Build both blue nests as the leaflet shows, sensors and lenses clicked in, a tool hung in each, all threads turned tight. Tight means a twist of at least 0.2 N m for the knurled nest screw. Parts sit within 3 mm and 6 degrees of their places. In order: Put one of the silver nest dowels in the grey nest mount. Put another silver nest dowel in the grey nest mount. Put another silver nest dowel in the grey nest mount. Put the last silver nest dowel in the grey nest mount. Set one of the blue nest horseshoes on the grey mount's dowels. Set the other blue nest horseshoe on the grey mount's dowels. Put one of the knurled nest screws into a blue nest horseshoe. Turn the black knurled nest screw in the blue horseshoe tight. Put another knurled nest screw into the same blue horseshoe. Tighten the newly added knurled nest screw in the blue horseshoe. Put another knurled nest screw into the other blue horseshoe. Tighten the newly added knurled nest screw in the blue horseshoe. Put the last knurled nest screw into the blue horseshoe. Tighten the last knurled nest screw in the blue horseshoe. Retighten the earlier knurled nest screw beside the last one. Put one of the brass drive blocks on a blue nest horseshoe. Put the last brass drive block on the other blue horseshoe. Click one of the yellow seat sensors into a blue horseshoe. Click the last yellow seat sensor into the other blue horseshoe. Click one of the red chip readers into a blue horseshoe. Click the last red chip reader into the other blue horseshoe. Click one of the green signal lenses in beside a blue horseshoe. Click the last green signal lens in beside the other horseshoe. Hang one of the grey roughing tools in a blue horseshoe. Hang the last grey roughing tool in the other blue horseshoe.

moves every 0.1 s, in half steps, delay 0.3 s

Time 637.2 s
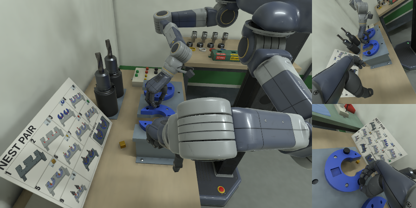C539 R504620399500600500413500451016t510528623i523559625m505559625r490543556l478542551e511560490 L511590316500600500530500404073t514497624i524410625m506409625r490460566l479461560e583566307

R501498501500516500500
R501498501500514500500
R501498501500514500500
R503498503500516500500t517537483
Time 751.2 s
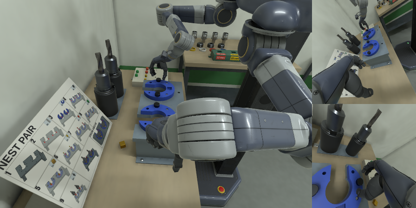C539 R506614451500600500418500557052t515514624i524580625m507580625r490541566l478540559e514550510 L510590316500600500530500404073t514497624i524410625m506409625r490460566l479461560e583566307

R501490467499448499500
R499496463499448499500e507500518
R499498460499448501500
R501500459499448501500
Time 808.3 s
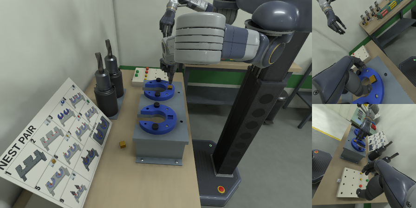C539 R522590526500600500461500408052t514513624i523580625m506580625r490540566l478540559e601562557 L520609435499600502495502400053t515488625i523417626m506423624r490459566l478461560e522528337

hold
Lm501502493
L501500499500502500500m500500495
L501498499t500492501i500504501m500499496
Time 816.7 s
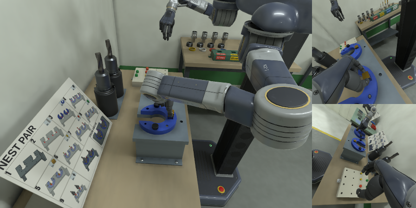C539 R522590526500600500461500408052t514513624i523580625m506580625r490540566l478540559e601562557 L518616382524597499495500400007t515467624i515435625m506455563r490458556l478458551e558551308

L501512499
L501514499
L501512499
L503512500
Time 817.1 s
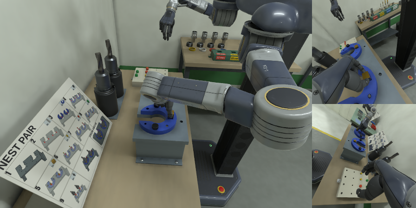C539 R522590526500600500461500408052t514513624i523580625m506580625r490540566l478540559e601562557 L518617382524597499495500400007t515467624i515435625m506455563r490458556l478458551e558551308

L501512501
hold
L501502499
hold
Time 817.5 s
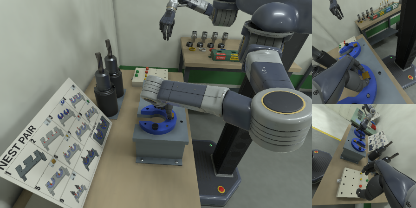C539 R522590526500600500461500408052t514513624i523580625m506580625r490540566l478540559e601562557 L518621382524597499495500400007t515467624i515435625m506455563r490458556l478458551e557554309

hold
Rt501499500i500502500m500499500
Rt500494501i498508501m499490497 Lt504466484r499499500
Rt500485501i495517501m499471480
Rt500479499i494520499m500466460
Rt501481498i494517498m501477460
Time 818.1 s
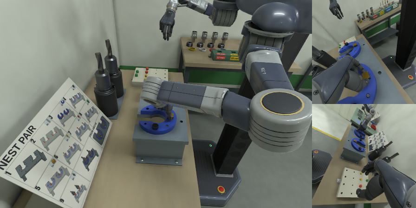C539 R522590526500600500461500408054t515512624i523582626m506578624r490540566l478540559e601562557 L518621382524597499495500400007t515467624i515435625m506455563r490458556l478458551e557554309

Rm501491473
Rm501499488
Rm500499494
Rm500500496
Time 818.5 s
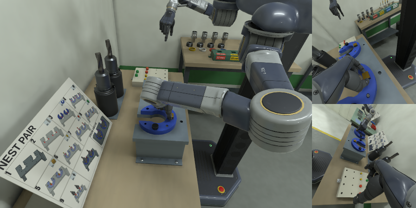C539 R522590526500600500461500408071t515489623i516605624m506544581r490540566l478540559e601562557 L518621382524597499495500400007t515467624i515435625m506455563r490457556l478458551e557554309

R503492500t499508501i499492501 Lt501482494i503519494
R501482499t499511501i499488501 Lt500499500i500501500
R493472490t500513501i500488501 Lt500502500i500499500
R477464478500502500500t500512500i500494499 Lt500502500i500497500
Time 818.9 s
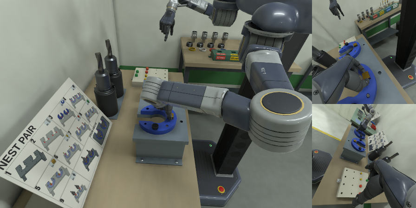C539 R522589526500600500461500408069t515490624i515602625m506544575r490540566l478540559e601562557 L518621382524597499495500400007t515467624i515435625m506455563r490457556l478458551e557554309

R454468461500504500500t500512500i500493499 L501496499t500503500i500497500
R437484445500504500500t500512500i500491500e431474511 L501482499t500511500i500492500m500501503r500501502l500501501
R428498436500504500500t500512500i500489500e424478507 L503456497501498501500t500518500i500486500m500501507r500503503l501503503e508472494
R427504435500506500500t500510500i500489500e422484503 L503428494501494504500t500514500i500490500m500501508r500502506l500501504e521456490
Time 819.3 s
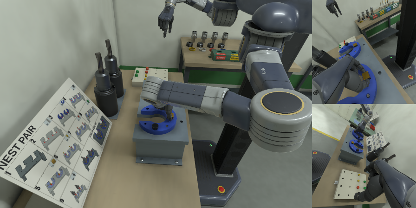C539 R516583521500600500460500408046t515506624i515589626m506544574r490540566l478540559e594558559 L518621382524597498495500400012t515471624i515432625m506455563r490457556l478458551e557554309

R430514438500506503500t501508499i501492499m500500499r500500499l501500499e421494496 L503412483499490507500m500501507r500501504l500501503
R434532442500506503500t500499500i500497500m500499500r500500501l500499500e428504491 L501406465500486508500m500500505r500500503l500499504
R444556449500508503500t500501500i500495500m500500501r500501500e442520488 L499414443502484510500r500500502l501501504
R455576460500508503500t501514498i502483497m500500498r500501498l500500499e459532488 L496430424500484511500r500500502l501501504
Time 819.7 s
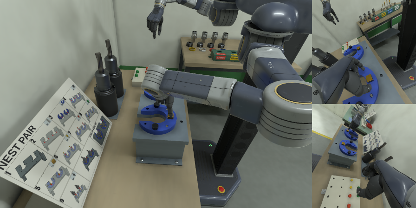C539 R499584507501600500456500410026t515519624i515576625m506544574r490540566l479540559e576554559 L517607380521598499500499400033t515486624i515420625m506457571r490460561l478460555e562545307

R468588472499506501500t500501500i499500500m500501500r500501500l501500500e473542488 L493452407499486510500r500500502
R480596483500506500500t500498500i499505500r500500501e488548489 L493474398500486508500m500500501r500500502
R490600490501506501500l500500501e501550490 L491488394499488507500r500500502
R497600494500504503500m500500501e505550489 L490496393497488509500
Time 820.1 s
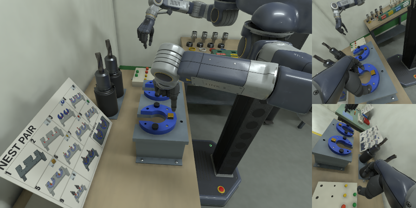C539 R489599498501600500452500412013t516526623i517565624m506544573r490541565l479539559e566560557 L516591364513599501511500401034t515487624i515420625m506456574r490460564l479461559e578539305

R501598499500504503500e510552487 L490498393497488509500r500500501
R503598500500504500500e511550486 L492500393497488509500
R501596501500504500500e508548483 L493500398497490506500
R501588501501504501500e507542484 L491500405497490506500
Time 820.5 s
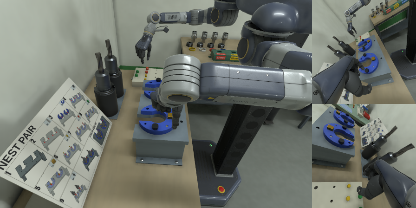C539 R487622496500600500449500414025t515519624i515574625m506544574r490541566l479539560e567571554 L513590340506600502521501402034t515487624i515420625m506456574r490460566l479461559e588540306

R503570500e505534486 L493500424497492506500
R503544500499502501500e504522490 L496500449496496504500
R503522503e501510496 L498498473497498503500
R503508503e500506497
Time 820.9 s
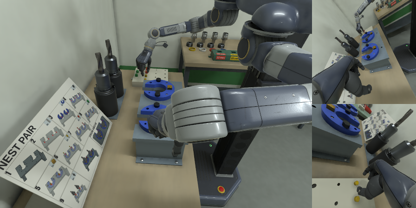C539 R487641496500600500447500415025t515519624i515574625m506544575r490541566l478539560e568580551 L511590320501600501528501404034t515487624i515420625m506456574r490460566l479461559e589542306

hold
hold
hold
hold
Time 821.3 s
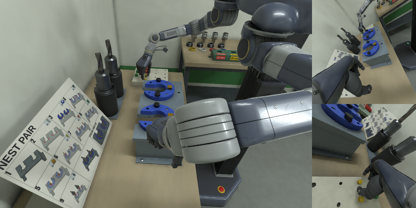C539 R487644496500600499446499416025t515519624i515574625m506544575r490541566l478539560e569582550 L511590316500600500529500404034t515487624i515420625m506456574r490460566l479461559e589542306

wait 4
R501500504 L503500503
hold
hold
R501498501
hold
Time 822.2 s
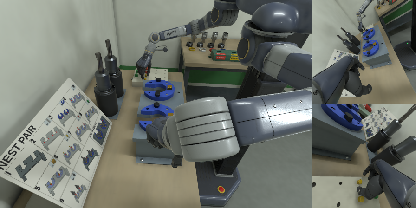C539 R487644497500600500446500416025t515519624i515574625m506544575r490541566l478539560e569582550 L511590316500600500529500404034t515487624i515420625m506456574r490460566l479461559e589542306

R501500501t500504500i500496500
R500508500t500505500
R499516499i500496500
R499518499t500504500i500496500
R499516499t500503500i500496500
R500510500t500503500i500496500
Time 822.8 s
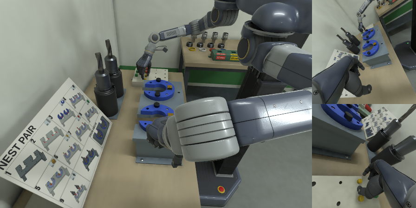C539 R487645497500600499446499416020t515523624i515571625m506544575r490541566l478539560e569583549 L511590316500600500529500404034t515487624i515420625m506456574r490460566l479461559e589542306

Rt500503500i500496500
Rt500503500i500496500 L504498501
Rt500503500i500496500
Rt500504500i500495500
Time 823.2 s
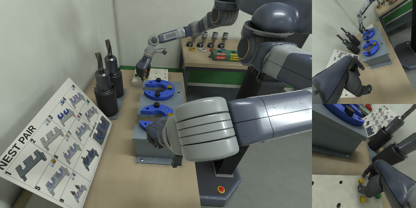C539 R486648497500600499446500416015t515526624i515567625m506544575r490541566l478539560e569584549 L511590316500600500529500404034t515487624i515420625m506456574r490460566l479461559e589542306

Ri500495500 L501498501
Rt499504500i500495500
Rt499504500i500495500
Rt499500500i500498500
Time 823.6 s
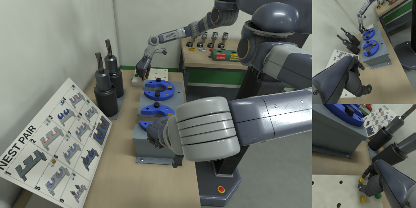C539 R486648497500600499446500416008t516530624i515562625m506544575r490541566l478539560e569584549 L511590316500600500529500404034t515487624i515420625m506456574r490460566l479461559e589542306

Rt501508498i501491497m500500498r500500498l500500499
Rt502517494i503483493m500500497r500500497l501500497
R501500501t503523491i504479490m500500497
Ri504480491m500500497r500500497l501501497
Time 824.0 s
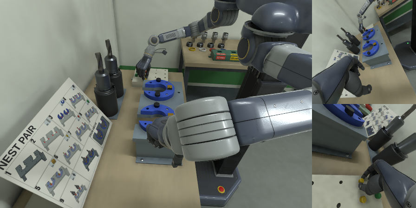C539 R486648497500600499446499416006t515531625i516559626m506544575r490541566l478539560e569584549 L511590316500600500529500404034t515487624i515420625m506456574r490460566l479461559e589542306

Rt503523492i504479491m500500497r500500497l501500497
R501496501t503522492m500500497
R501486501i500478490m500500497r500500497l500500498
R501470501
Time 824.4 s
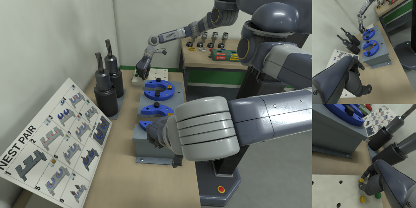C539 R486648497500600499446499416003t515534624i519558625m506544571r490541563l479540556e569584549 L511590316500600500529500404034t515487624i515420625m506456574r490460566l479461559e589542306

R503444500t505522492i503478491m500500497r500500497l500500498
R503420497e492456520
R503404491t506522492m500500497r499501498l500501498
R502398480
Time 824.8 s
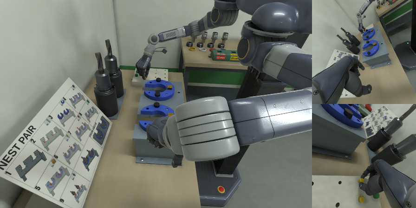C539 R486643497500600499446499416003t514534624i519558625m506544567r490540559l479540554e569582550 L511590316500600500529500404034t515487624i515420625m506456574r490460566l479461559e589542306

R504404462t506522492m500501498r500501499e473450510
R505412446
R504428429m500501499r500501499l500501499
R506446414
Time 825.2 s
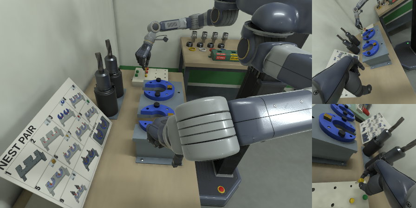C539 R486622493500600500446499416003t515534624i518558626m506544564r490541557l479541552e565570554 L511590316500600500529500404034t515487624i515420625m506456574r490460566l479461559e589542306

R507464404e436470480
R507478398500500500500e429470473
R508490397e427478466
R508496397e427488457
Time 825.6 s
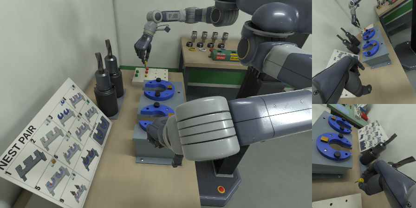C539 R487608476500600500446500416003t516534624i518558626m506545563r490542556l478542551e554562552 L511590316500600500529500404034t515487624i515420625m506456574r490460566l479461559e589542306

R508498397e426490448
R507498395e425492439
R505498397t505522492r500501499e428494431
R507500398e434496425
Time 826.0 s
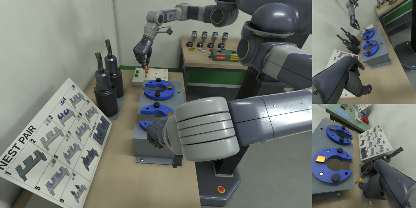C539 R489606453500600500446500416003t516534624i518558626m506545563r490542556l478542551e537558542 L511590316500600500529500404034t515487624i515420625m506456574r490460566l479461559e589542306

R508500397e438492418
R508498397
R508498397
R507498398e459494405
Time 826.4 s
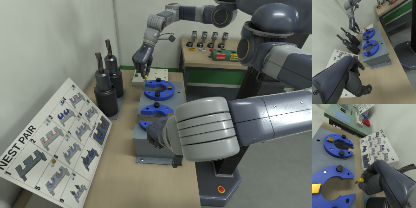C539 R490606432500600500446500416004t517534624i518558626m506545563r490543556l478542551e525557530 L511590316500600500529500404034t515487624i515420625m506456574r490460566l479461559e589542306

R507498398
R507498398
R508498397e483500397
R508498399e490492398
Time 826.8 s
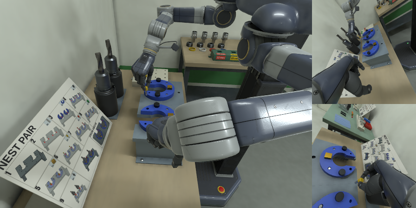C539 R491606408501600500446501416003t518534624i518558626m506545563r490543556l478542551e514556509 L511590316500600500529500404034t515487624i515420625m506456574r490460566l479461559e589542306

R508500405e498498404
R507504418e504502415
R503514450
R503520483
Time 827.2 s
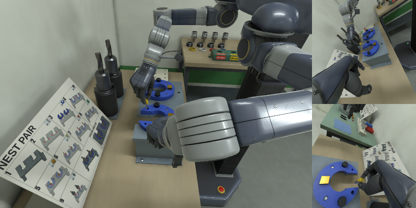C539 R492606382501600500446501416003t518534624i518558626m506545563r490543556l478542551e510555481 L511590316500600500529500404034t515487624i515420625m506456574r490460566l479461559e589542306

R501514499
hold
hold
hold
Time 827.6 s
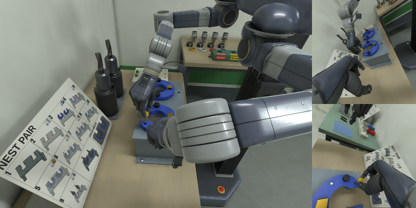C539 R493609372500600500446500416003t518534624i518558626m506545563r490543556l478542551e511556474 L511590316500600500529500404034t515487624i515420625m506456574r490460566l479461559e589542306

hold
hold
R501498504
hold
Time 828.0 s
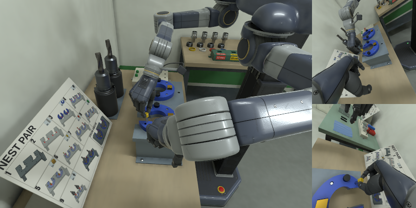C539 R493610372500600500446500416003t518534624i518558626m506545563r490543556l478542551e511556474 L511590316500600500529500404034t515487624i515420625m506456574r490460566l479461559e589542306

hold
hold
R501502501499500504500
R500504503499500510500
R501506504499500510500
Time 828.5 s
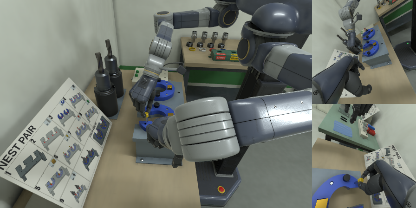C539 R493610372500600500446500416003t518534624i518558626m506545563r490543556l478542551e511556474 L511590316500600500529500404034t515487624i515420625m506456574r490460566l479461559e589542306

R501508504499500507500
R501510504
R503510503
R501512501
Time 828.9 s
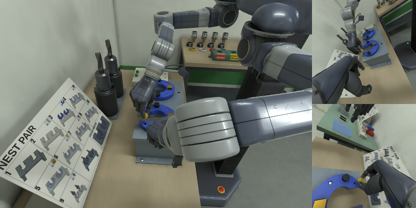C539 R492611372495600499446496416003t518534624i518558626m506545563r490543556l478542551e511557474 L511590316500600500529500404034t515487624i515420625m506456574r490460566l479461559e589542306

R501514501
hold
hold
hold
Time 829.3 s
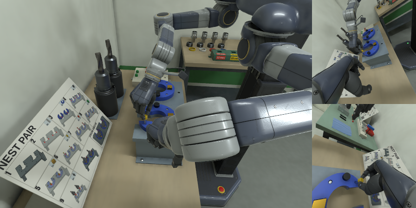C539 R492614373494600499446496416003t518534624i518558626m506545563r490543556l478542551e511559475 L511590316500600500529500404034t515487624i515420625m506456574r490460566l479461559e589542306

R503508503t504531486i505468483
R503518503t505535482i506464479e501506496
R501524501t505536481i507463478e501506496
R501524501t503536482i508464479
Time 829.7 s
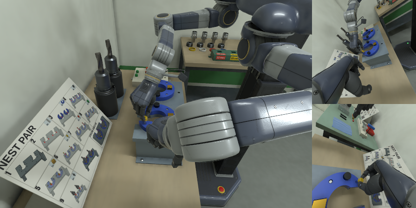C539 R492615373493600499446495416003t518534624i518558626m506545563r490543556l478542551e511559475 L511590316500600500529500404034t515487624i515420625m506456574r490460566l479461559e589542306

R504520501
R503514503
R503516503
R503520503t499535482i508463478
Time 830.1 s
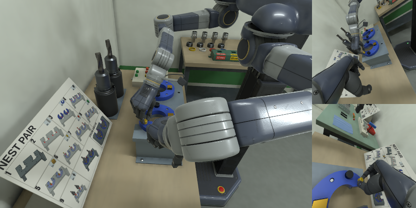C539 R492620373494600499446496416002t522535624i516558625m506545563r490543556l478542551e512561474 L511590316500600500529500404034t515487624i515420625m506456574r490460566l479461559e589542306

R503520503
hold
R503510503
R503502503
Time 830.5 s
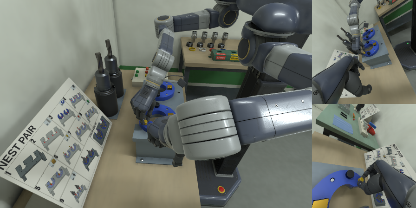C539 R492620373493600498446495416002t521535624i516558625m506545563r490543556l478542551e512562474 L511590317500600500529500404034t515487624i515420625m506456574r490460566l479461559e589542306

R504496501
R504490501
R504488501
hold
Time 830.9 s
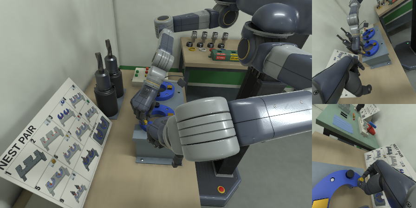C539 R492620373494600499446495416002t521535624i516558625m506545563r490543556l478542551e512562474 L511590316500600500529500404034t515487624i515420625m506456574r490460566l479461559e589542306

hold
Rt499519493i504480492
Rt501500500i500499500
R504490501t500499500i499501500
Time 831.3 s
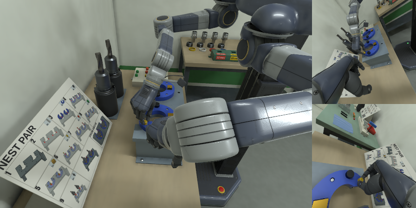C539 R492620373494600499446496416002t521535624i516558625m506545563r490543556l478542551e512562474 L511590316500600500529500404034t515487624i515420625m506456574r490460566l479461559e589542306

Rt499498499i497502499
Rt500497499i499503499
Rt498492500i499508499m500500502r500499502l500499501
Rt496487501i499514500m500498506r500498506l501498505
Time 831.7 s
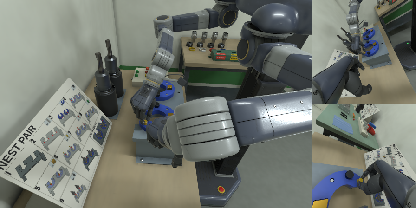C539 R492619372493600499446495416005t521533624i516560626m506545563r490543556l478542551e511561474 L511590316500600500529500404034t515487624i515420625m506456574r490460566l479461559e590542306

Rm500499504r500499504l500499504
Rt496493500m500499507r500497504l501498504
Ri500502500m500500506r500499505l500499504
Rt498499500l501499504
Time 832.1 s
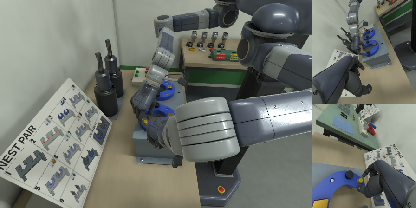C539 R492619373494600499446496416022t518522624i515573625m506544568r490541560l478540554e512561474 L511590316500600500529500404034t515487624i515420625m506456574r490460566l479461559e589542306

Rm500500503l500501503
Rr500500502l500500502
Rr500500501l500500501
R501492501
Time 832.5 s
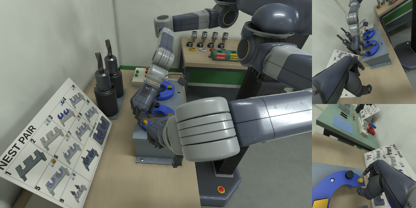C539 R492619373494600499446496416026t515519624i515575625m506544573r490540565l479539559e512561474 L511590316500600500529500404034t515487624i515420625m506456574r490460566l479461559e589542306

R501480501
R502470516e496482513
R502464541e494478538
R501470568e494484564
R499484591e499494585
